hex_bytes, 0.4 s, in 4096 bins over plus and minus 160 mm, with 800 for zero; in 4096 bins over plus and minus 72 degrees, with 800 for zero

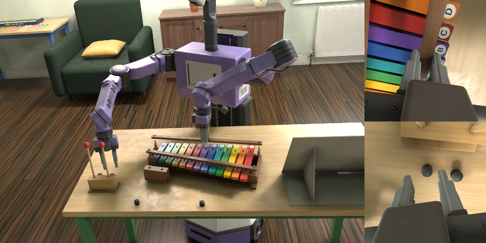R -370 850 1227, 5 98 -20, -98 1 -19, 37. L 33 794 1297, 0 100 0, 24 0 97, 17. Base. Camera 913, -4 48 88, 100 8 0

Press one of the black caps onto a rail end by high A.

8008008008008008009AD7F4801875800800800E4E800800800
